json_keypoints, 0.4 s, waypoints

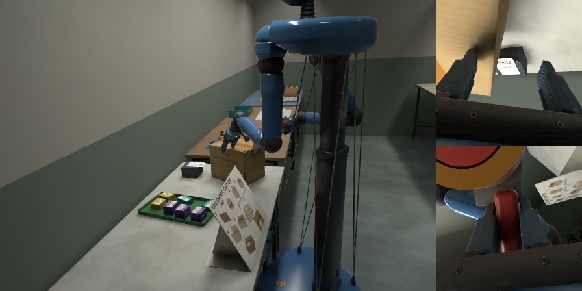R 242 -15 343, 25 95 -20, -59 -2 -81, 28. L 482 103 239, 49 -2 -87, -2 100 -3, 75. Base. Camera -817 1428 850, 69 -66 -30, -71 -71 -7
{"right": {"points": [212.8, -129.2, 366.8, 256.4, -15.0, 362.4, 228.4, -15.8, 323.7]}, "left": {"points": [423.3, 104.7, 343.7, 481.1, 149.9, 237.6, 483.2, 55.1, 240.8]}, "base": [0.0, 0.0, 0.000]}

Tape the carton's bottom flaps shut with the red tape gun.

{"right": {"points": [216.2, -129.2, 364.0, 256.3, -15.3, 355.0, 238.7, -15.8, 328.0]}, "left": {"points": [425.6, 102.6, 332.4, 481.2, 151.2, 226.6, 483.4, 56.3, 226.8]}}
